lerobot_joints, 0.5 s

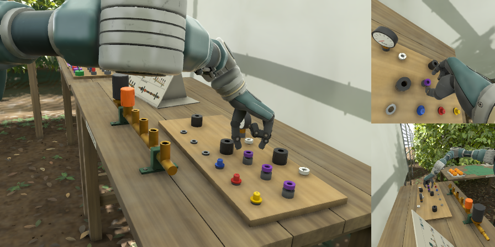R joints 101 60 -112 105 -125 65 -102, 586 -284 67, -1 0 -100, 92 -39 -1, 26, tips 15 19 124, 15 75 125, 6 44 74, -10 40 66, -22 39 60. Torso joints 659. Base. Camera 94 -815 369, 48 81 -34, 87 -49 4
{"j1.pos": 101.3, "j2.pos": 60.3, "j3.pos": -112.3, "j4.pos": 105.0, "j5.pos": -125.0, "j6.pos": 65.5, "j7.pos": -101.5, "grip.pos": 27, "thumb_x.pos": 14.8, "thumb_y.pos": 18.7, "thumb_z.pos": 124.3, "index_x.pos": 15.2, "index_y.pos": 74.8, "index_z.pos": 125.1, "middle_x.pos": 6.5, "middle_y.pos": 43.7, "middle_z.pos": 74.0, "ring_x.pos": -9.8, "ring_y.pos": 40.3, "ring_z.pos": 65.9, "little_x.pos": -21.5, "little_y.pos": 39.3, "little_z.pos": 59.5, "t1.pos": 658.7, "forward.pos": 0.0, "left.pos": 0.0, "turn_left.pos": 0.0}

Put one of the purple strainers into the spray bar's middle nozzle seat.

{"j1.pos": 100.0, "j2.pos": 60.1, "j3.pos": -112.7, "j4.pos": 104.8, "j5.pos": -126.4, "j6.pos": 64.5, "j7.pos": -100.4, "grip.pos": 18, "thumb_x.pos": 14.8, "thumb_y.pos": 24.7, "thumb_z.pos": 124.3, "index_x.pos": 15.2, "index_y.pos": 70.8, "index_z.pos": 125.1, "middle_x.pos": 6.4, "middle_y.pos": 43.8, "middle_z.pos": 73.9, "ring_x.pos": -9.9, "ring_y.pos": 40.3, "ring_z.pos": 65.9, "little_x.pos": -20.9, "little_y.pos": 39.3, "little_z.pos": 58.9, "t1.pos": 658.7, "forward.pos": 0.1, "left.pos": -0.1, "turn_left.pos": 0.0}
